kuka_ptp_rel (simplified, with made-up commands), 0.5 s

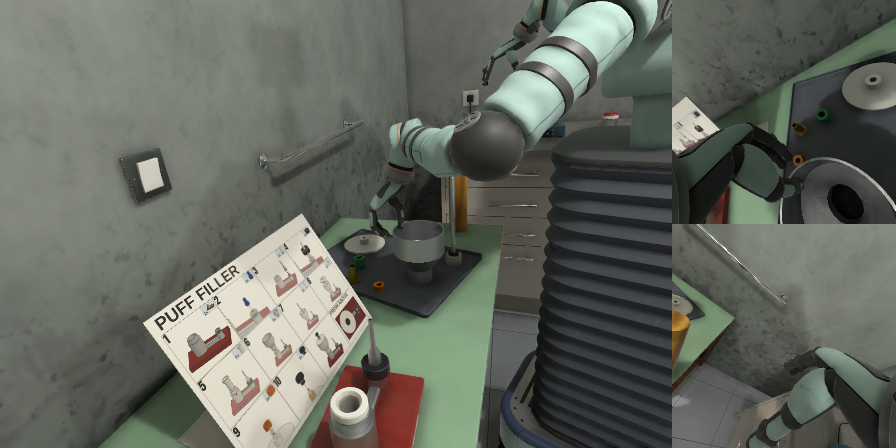R joints 41 64 -20 143 102 -129 112, 377 -223 398, 0 0 -100, 100 0 0, 81, tips 13 -10 103, 18 89 104, 3 90 105. L joints 21 56 -36 108 67 -105 123, 408 327 143, -18 -19 -96, -65 -71 27, 22, tips 13 -22 104, 18 -57 105, 4 -56 105. Torso joints 317. Base. Camera -59 957 489, 66 -65 -38, -73 -67 -13

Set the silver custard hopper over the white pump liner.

L: PTP_REL {A1 -1.00, A2 -2.28, A3 -1.48, A4 -3.74, A5 -4.79, A6 4.43, A7 -2.47}
L: GRIP(7.2)
L: SET_thumb({thumb_x 0.2, thumb_y -5.4, thumb_z 0.0})
L: SET_index({index_x 0.0, index_y 7.3, index_z 0.1})
L: SET_middle({middle_x 0.0, middle_y 7.3, middle_z 0.2})
